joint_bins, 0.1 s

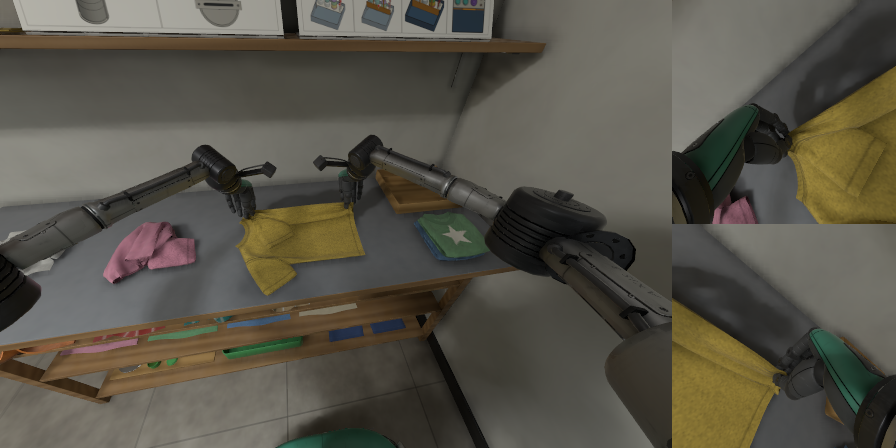R joints 84 24 -78 60 57 -61 37, 698 -135 861, -8 0 -100, 100 4 -8, 0, tips 16 32 123, 21 46 124, 5 45 124, -12 47 122, -28 49 109. L joints 84 29 -80 68 55 -64 45, 679 150 859, -8 1 -100, -100 -3 8, 0, tips 21 -52 120, 22 -65 125, 5 -39 121, -12 -51 122, -28 -52 109. Torso joints 226. Base. Head -9 34. Camera 151 -13 1282, 73 -12 -68, -15 -99 2

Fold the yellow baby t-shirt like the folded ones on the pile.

127 122 128 116 129 131 123 0 128 128 128 128 128 128 128 128 128 128 128 128 128 128 128 127 123 128 119 129 131 123 0 128 128 128 128 128 128 128 128 128 128 128 128 128 128 128 128 128 128 128 128 128
